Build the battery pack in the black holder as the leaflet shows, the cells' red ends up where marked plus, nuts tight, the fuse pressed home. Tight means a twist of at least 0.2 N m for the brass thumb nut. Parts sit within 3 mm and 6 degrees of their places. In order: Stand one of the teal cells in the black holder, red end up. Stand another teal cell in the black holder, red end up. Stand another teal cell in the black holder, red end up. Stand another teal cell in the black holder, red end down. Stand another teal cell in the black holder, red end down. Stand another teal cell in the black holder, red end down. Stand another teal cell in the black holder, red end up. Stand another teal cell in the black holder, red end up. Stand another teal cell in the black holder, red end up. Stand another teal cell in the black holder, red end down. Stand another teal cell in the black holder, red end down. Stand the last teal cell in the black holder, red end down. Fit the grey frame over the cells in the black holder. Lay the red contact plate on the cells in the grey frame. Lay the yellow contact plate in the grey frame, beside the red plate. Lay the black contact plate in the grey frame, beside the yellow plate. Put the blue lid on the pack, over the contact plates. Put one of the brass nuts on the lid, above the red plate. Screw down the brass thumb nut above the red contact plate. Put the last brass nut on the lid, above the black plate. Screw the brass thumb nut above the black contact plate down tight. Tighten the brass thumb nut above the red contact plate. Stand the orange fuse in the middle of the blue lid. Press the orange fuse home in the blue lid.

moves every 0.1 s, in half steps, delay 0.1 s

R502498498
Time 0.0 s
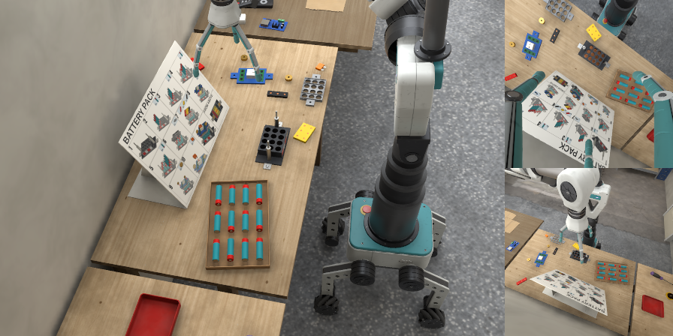C552 R468754539500600500484500401175t500404700i583548700m417548700e523696611

Rt500506500i495497500m505497500
R502500498t500512500i490494500m510494500
Rt500512500i490494500m510494500
Rt500511500i491495500m509495500
Rt500511500i490495500m510495500
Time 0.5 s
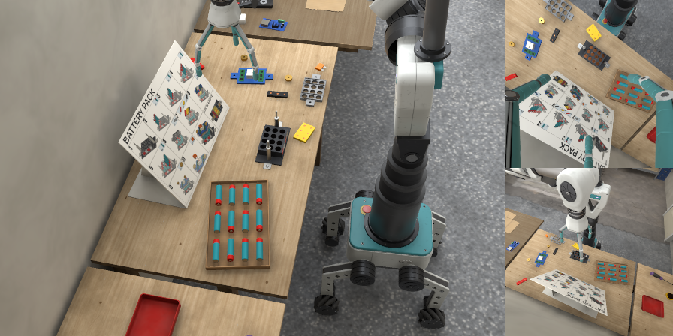C552 R468755539500600500484500401156t500416700i573542700m427542700e523696611

Rt500511500i491495500m509495500
Rt500511500i491495500m509495500
Rt500511500i491494500m509494500
Rt500511500i491494500m509494500
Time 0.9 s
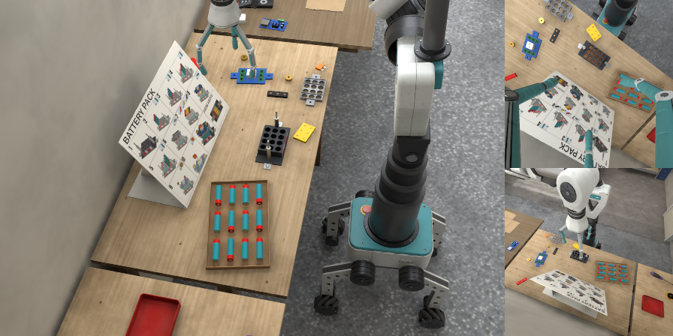C552 R468755539500600500484500401129t500430700i562536700m438536700e523696611

Rt500511500i490494500m510494500
Rt500511500i490495500m510495500
Rt500511500i490495500m510495500
Rt500512500i490494500m510494500
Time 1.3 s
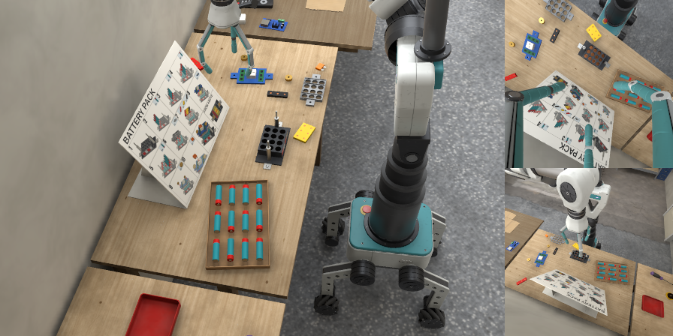C552 R468755539500600500484500401099t500445700i549528700m451528700e523696611

Rt500512500i490494500m510494500
Rt500512500i490494500m510494500
Rt500512500i489494500m511494500
Rt500513500i489494500m511494500
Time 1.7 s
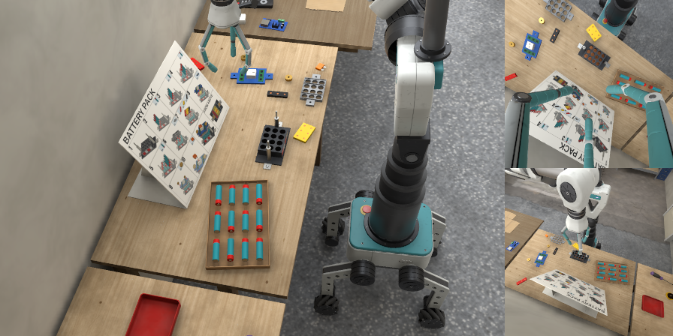C552 R468755539500600500484500401069t500461700i536521700m464521700e523696611

Rt500513500i489494500m511494500
Rt500506500i489494500m511493500
Rt500505500i495497500m505497500
Rt500502500
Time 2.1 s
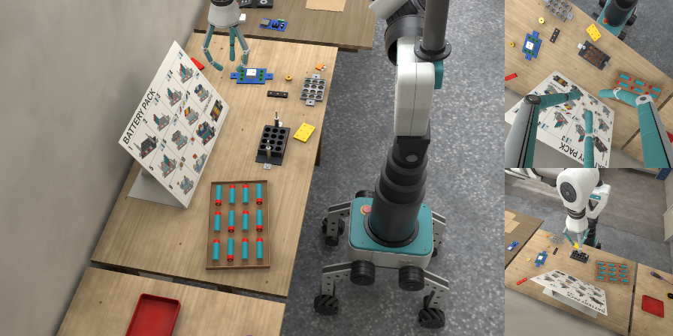C552 R468755539500600500484500401037t500477700i522513700m478513700e523696611

Rt500508498i493495498m507496498
Rt500501500i498498500m503499500
hold
hold
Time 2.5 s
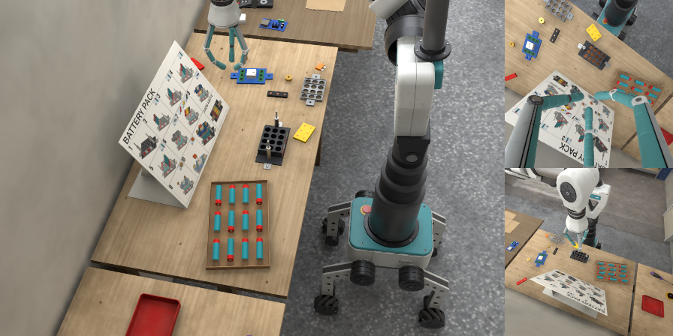C552 R468755539500600500484500401023t500483699i516509699m484509699e523696611

Rt500499500m499500500
hold
R504498496
R504496494
hold
R504496496
hold
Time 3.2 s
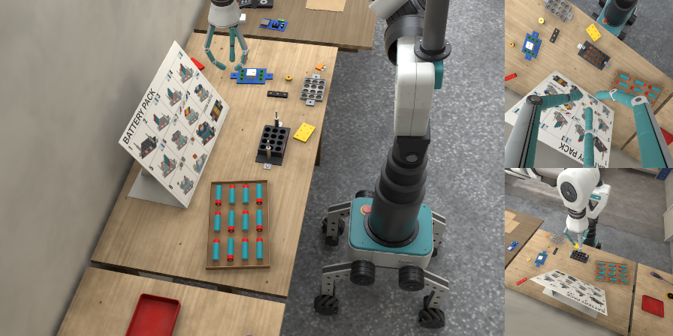C552 R468754539500600500484500401028t500480700i518510700m483510700e523696611

hold
B499501500
B494506500
B486514500
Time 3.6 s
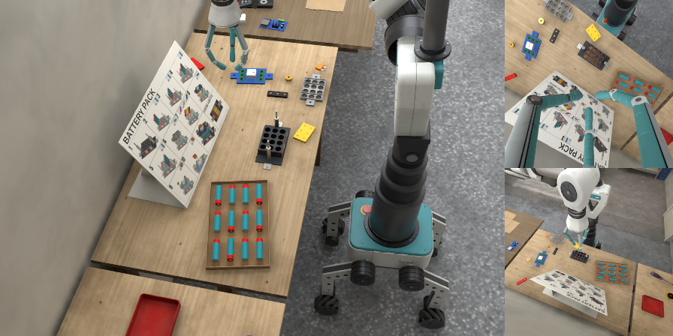C552 R468754539500600500484500401028t500480700i518510700m483510700e523696611

B477524499
B470533499
B463540500
B459543500
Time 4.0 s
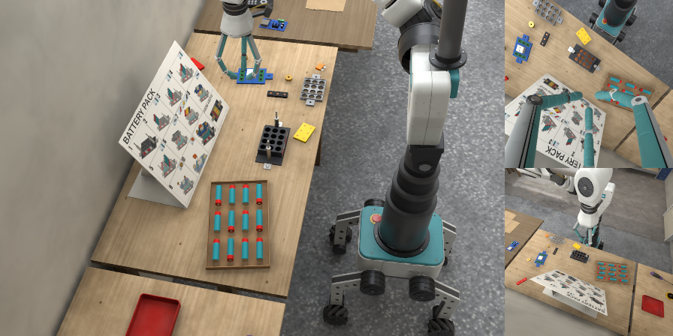C552 R478754526500600499484499401028t500480700i518510700m483510700e531696599

B457544499
B458543499
B461540499
B465535499
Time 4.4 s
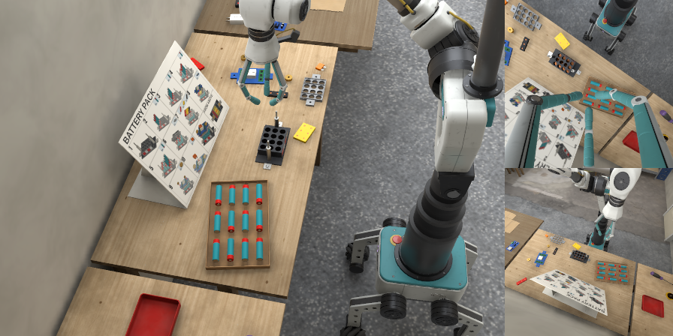C552 R493754503500600500484500401028t500480700i518510700m483510700e546696577

B471528500
B480520500
B489512500
hold
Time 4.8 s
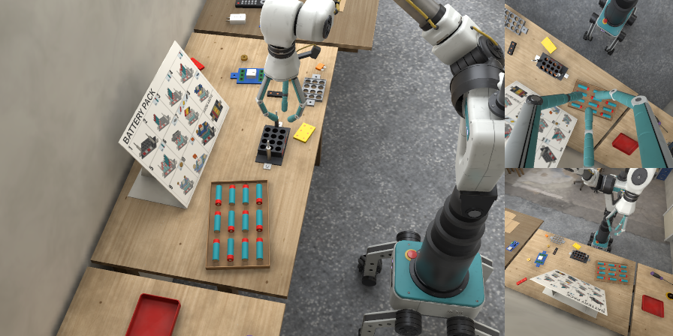C552 R502754490500600500484500401028t500480700i518510700m483510700e557696564

hold
hold
hold
hold
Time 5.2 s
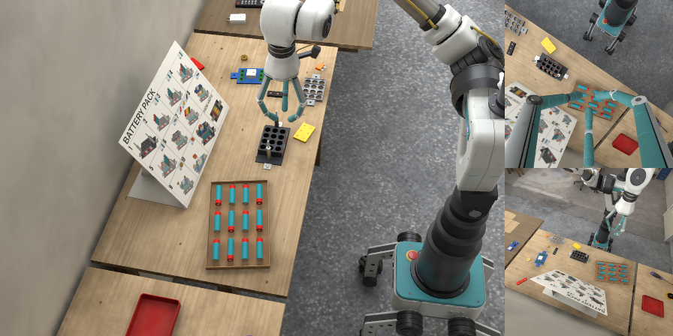C552 R502754491500600500483500401028t500480700i518510700m483510700e558697563

hold
hold
hold
hold
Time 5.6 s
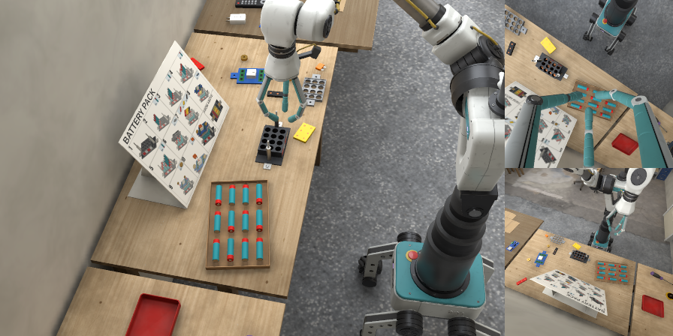C552 R502754490500600500484500401028t500480700i518510700m483510700e557696562

hold
R490522501494508500500
R474550506486518499500
R457584511478528498500
R443606516472536496500e482570555
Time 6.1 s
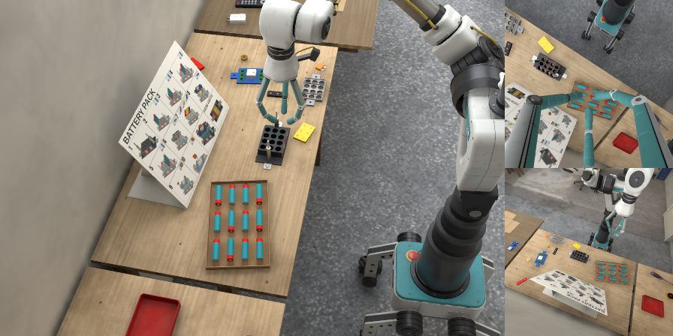C552 R501757490500600497480497402028t500480700i518510700m483510700e557698564

R437620517467540494500e480582558
R435626519465542493500e480588556
R435628517465540491500e482590549
R433630519465540489500
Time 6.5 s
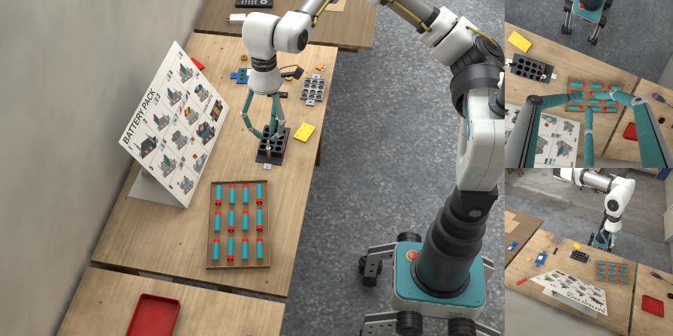C552 R491776492501598480460482410028t500480700i518510700m483510700e554710572

R433628517467540486500
R433628517467540484500
R433630517467540482500e481602519
R433630517467540482500
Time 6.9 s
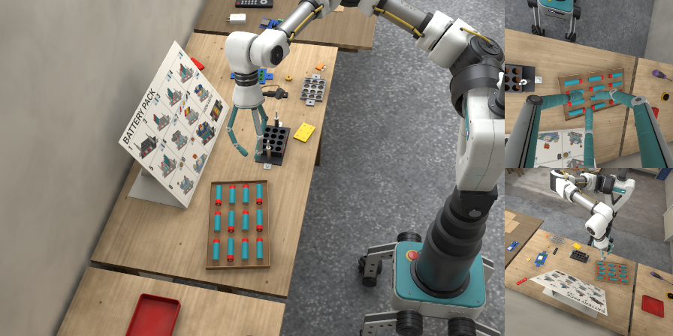C552 R480797494502592461439471426028t500480700i518510700m483510700e550726579

R433630519466538480500
R437626519468536478500
R445610514472530480500e483598483
R459584509479524486500e485574481
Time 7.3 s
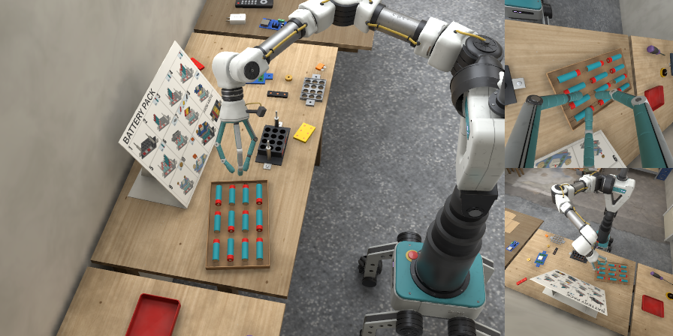C552 R468817496503583444422467447028t500480700i518510700m483510700e547743579

R476550504487514491500
hold
hold
R502500498
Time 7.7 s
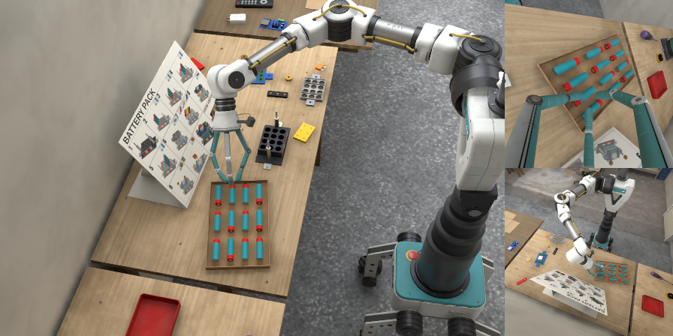C552 R463828497502577436415468459028t500480700i518510700m483510700e545753577

hold
hold
R502514500500502502500
R502530500
R502542500
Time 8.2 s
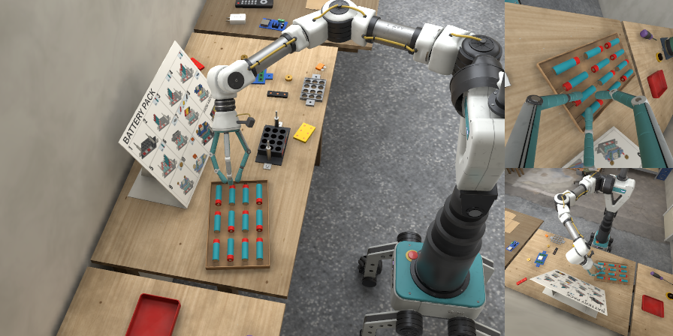C552 R463829497502577436414468459028t500480700i518510700m483510700e545753577

R500542500
R500538500
R502534498t500503500i497499500m503498500
R502522498t500505500i495498500m505497500
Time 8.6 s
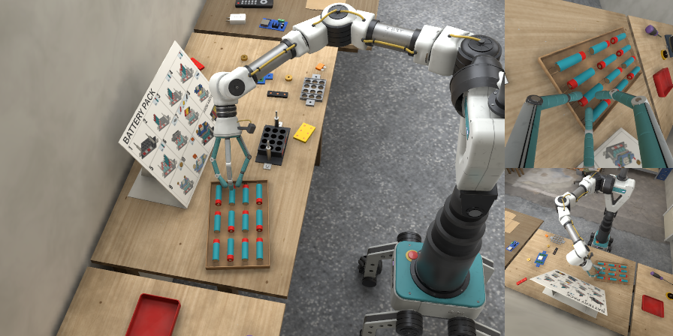C552 R462836497501577436414468460028t500480700i518510700m483510700e545757577

R502512498t500505500i495497500
Rt500501500i499499500m505497500
Rt500502499i497499499m502499499
Rt500506498i492495497m506496497
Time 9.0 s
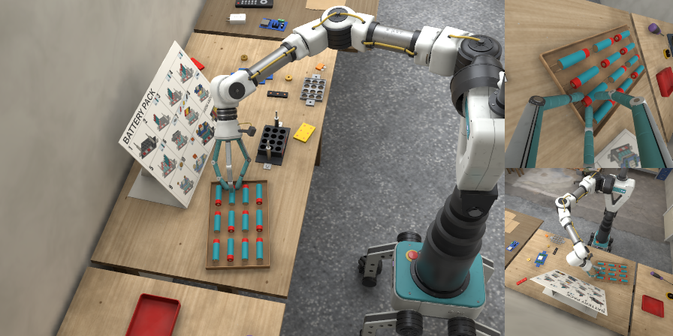C552 R462838497501577436414467460021t500483700i516509700m487508700e545759576

Rt500510497i487493496m510494496
Rt500511497i486492495m511493496
Ri485492495m512493496
Ri485491495
hold
R502492498
R504470498e500480502
R506444500502498502500t500511496i487493496m512492495e505464510
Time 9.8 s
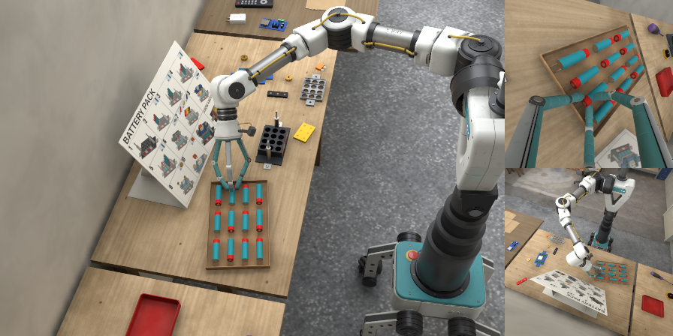C552 R462838497501576435414467460018t500484700i514508699m488508699e545759576

R510422503503494508500t500509497i492495498m510491495
R517402511504484522500t500507498i498499500m508491496
R528388522507468536500m508490496
R540378531510454551500m507489496e549438565
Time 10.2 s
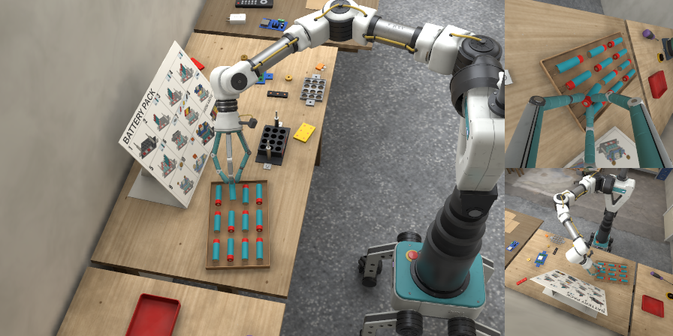C552 R463828498500577436417464457014t500485699i510506698m489509699e547753580

R549374540515442563500
R560386546519432573500
R564408551524422578500
R568436555528416582500i499500500m507489496
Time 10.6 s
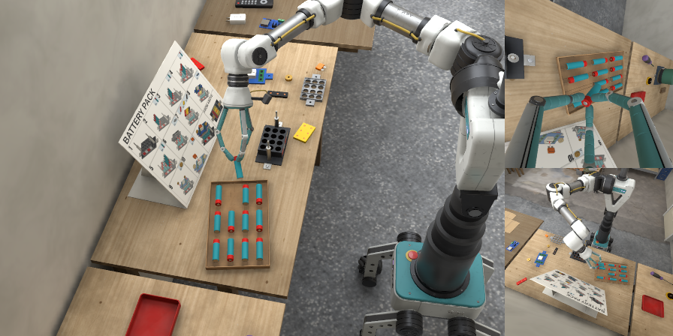C552 R470809505492580441448446434015t500485699i510506698m489508699e556743592

R571464559532412582500e586500576
R571482559536410582500e589502572
R573494559540410581500
R572500557544408579500t500509497m508488495
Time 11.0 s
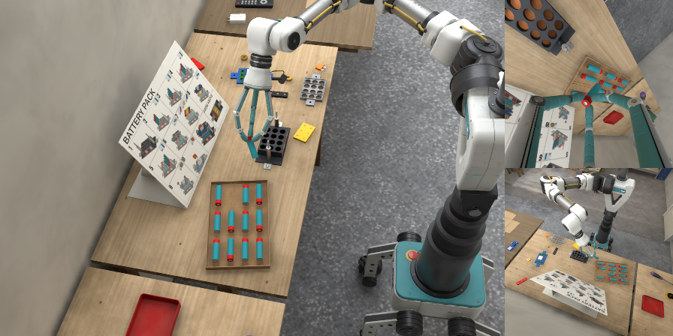C552 R478802514482583447503447415015t500484699i510506699m488508699e570741604

R572506557548408575500
R570510557549410571500t500510497i497499499m509487495
R566514553551414566500i496499498m510486494e594520545
R558514546546426557500t500511496e589516540
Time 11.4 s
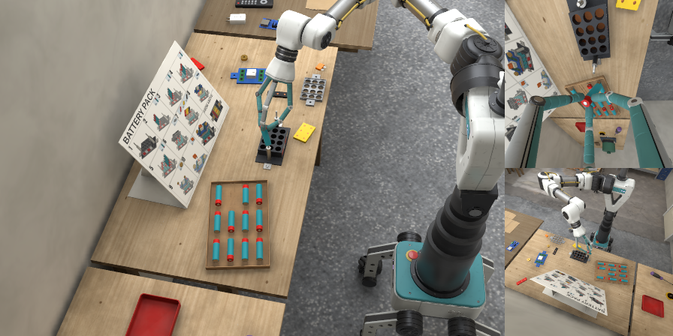C552 R490802526468584457568489428014t500485699i510506698m488508699e586744614

R547512535537442543500i497499499
R532508522526462528500
R517504511515478515500t499507498i501500501m507490496
hold
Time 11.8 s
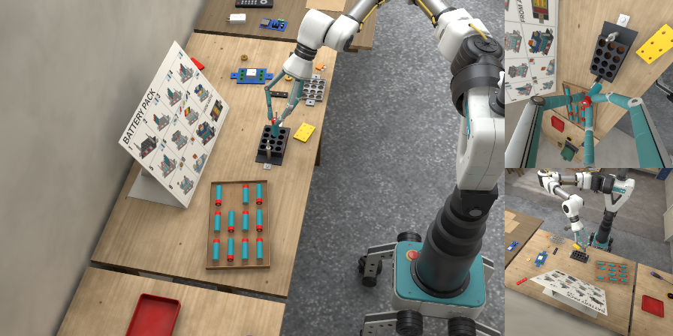C552 R498805533459583462587524458014t500485699i509506698m488507699e598746619

hold
Rt499509497m509489495
hold
R502500498
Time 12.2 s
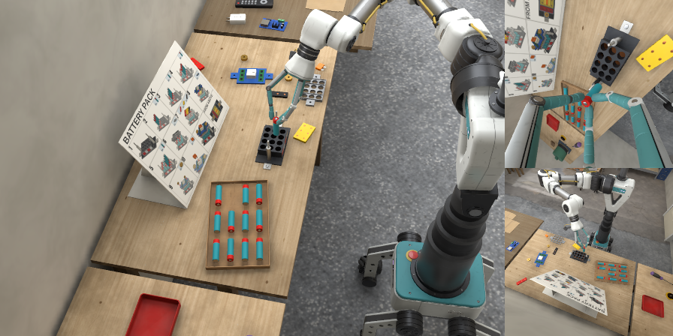C552 R498805534458583463588528462015t500485699i510506699m488508699e599746619

R502518496502502498500t499508498m507490496
R502538496504502494500
R502558496m508489496
R500566496
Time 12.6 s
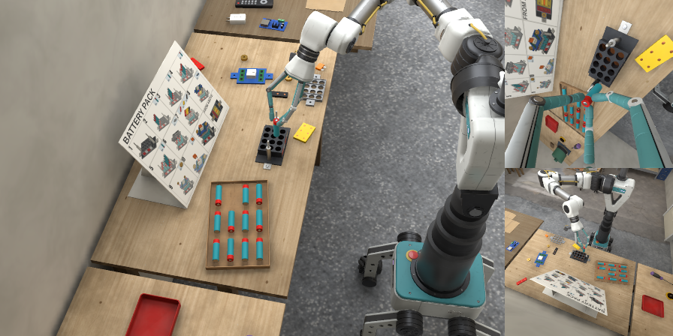C552 R498808534459584464589527462015t500485699i510506699m488508699e598747619

R502564496
R502556496
R502536498
R502518498
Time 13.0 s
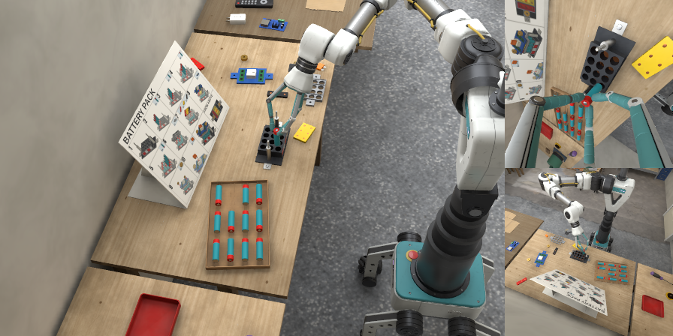C552 R498818534461585464589525462015t500485699i510506699m488508699e596751619

hold
hold
hold
hold
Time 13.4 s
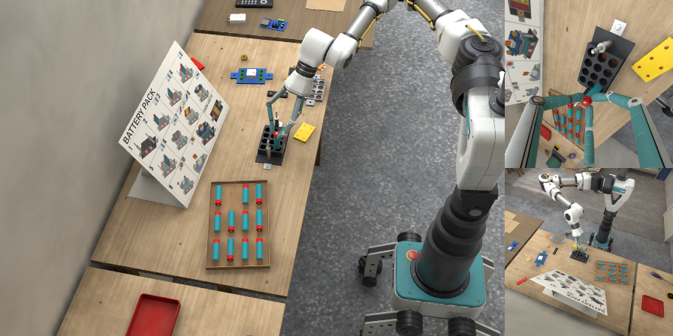C552 R498821534460585464589526462015t500485699i510506699m488508699e596752619

R502502496
R502508496
R502512496
R502498498t499509497i499499500m509489495
Rt499510496i498498499m510489495
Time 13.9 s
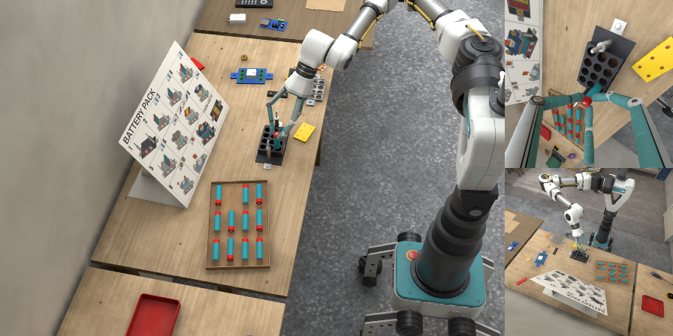C552 R498821533460584464589526462015t500484699i510506699m488507699e596752619

Rt499510497m509489496
hold
Ri499499500
hold
Rt499508498
R502492496i499499500m508490496
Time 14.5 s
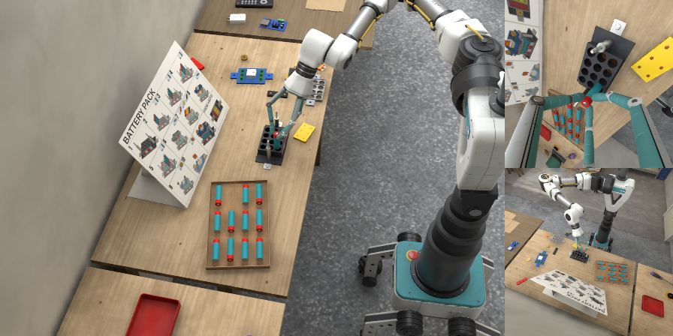C552 R498821533460585464589526462015t500485699i511506699m488507699e596752619

R502482496
R502474496t499509497
R502468498
R502460498
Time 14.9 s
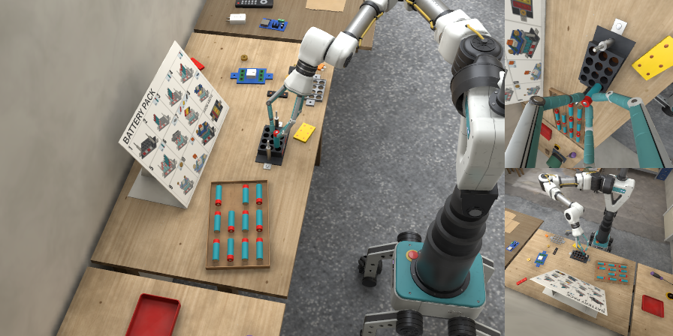C552 R498819533460585464589526462015t500484699i511506699m488507699e596752619

R502450498
R502444498502500500500
R502446498
R502458498
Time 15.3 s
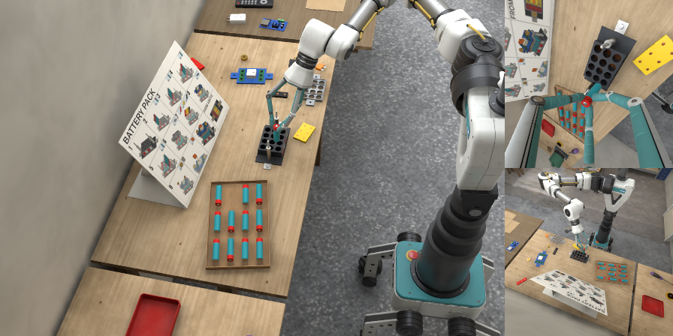C552 R498811533460585465589526462015t500485699i511506699m488507699e596749619

R502474496
hold
hold
hold
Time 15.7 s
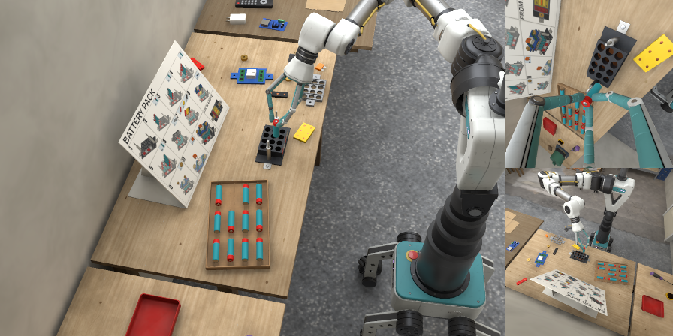C552 R498808533460585465589526462015t500485699i511506699m488507699e596748619

R502500498
R502514500498498498500
R500532500498498496500
R500548500
R502558498e500516500
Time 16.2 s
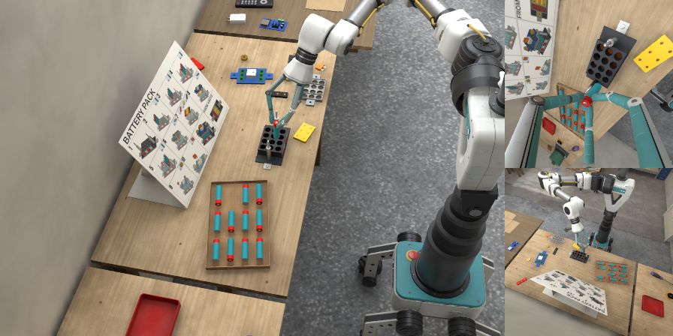C552 R498810533461585464589525462015t500485699i511506699m488507699e596748619

R502556498
R504546498500500500500
R502530498
hold
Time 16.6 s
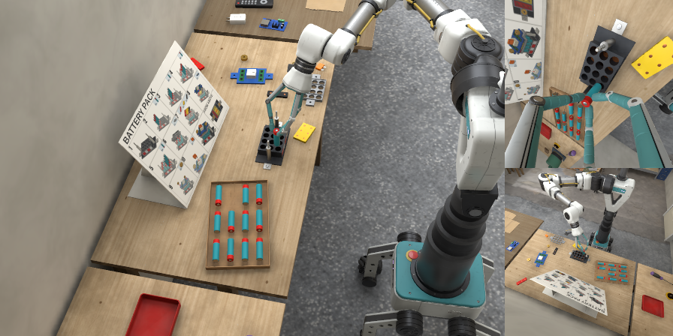C552 R498819534462585464590524463015t500485699i511506699m488507699e596751619

hold
hold
hold
R502500498
R502504496
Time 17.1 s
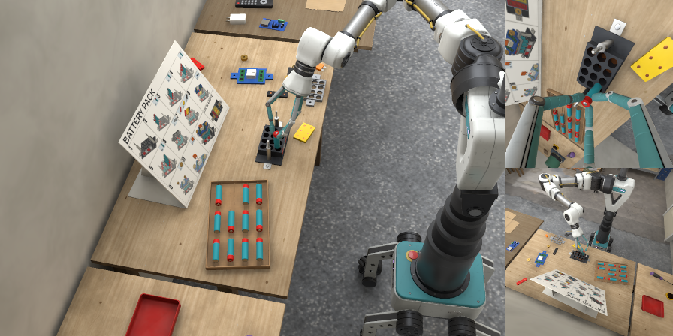C552 R498821534462585464590524463015t500485699i511506699m488507699e596752619

R502508496500502498500
R502512496
R502514498
R502496498500500500500t499509497i498498499m510489495
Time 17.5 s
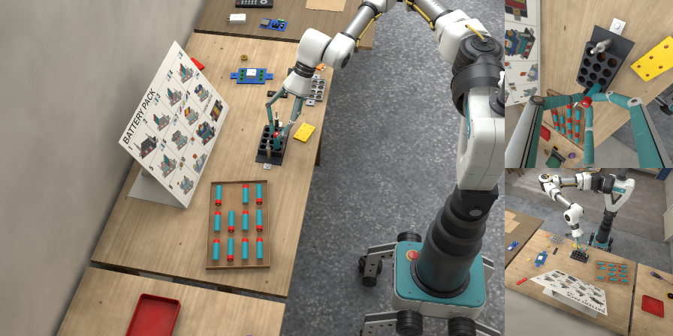C552 R498822533462585464589523462015t500485699i511506699m488507699e595752618

Rt499509497
hold
Ri498499499
hold
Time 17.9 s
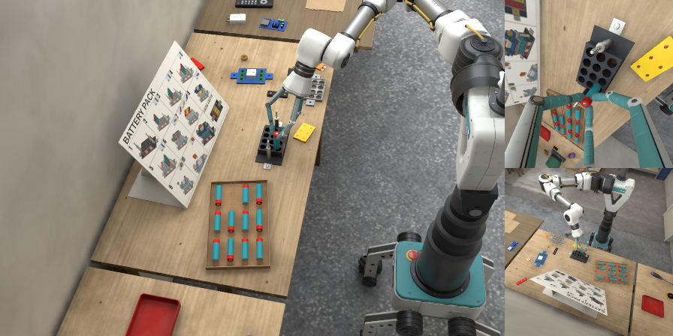C552 R498822533463585464590523462015t500485699i511506699m488507699e595752619

hold
R502488498t499507498i499499500m507490497
R502480498
R502472498t499508498m509490496
